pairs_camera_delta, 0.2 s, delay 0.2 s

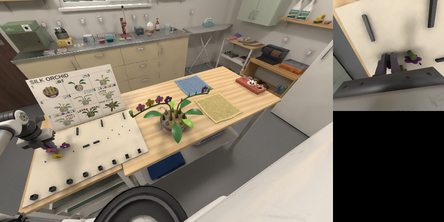R -580 188 621, -1 70 72, 89 -32 32, 12. Base. Camera 606, 0 -70 -72

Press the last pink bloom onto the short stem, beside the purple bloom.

position x=+27 y=-39 z=-28 grip=-12 | base forward=+0 left=+0 turn_left=+0.0
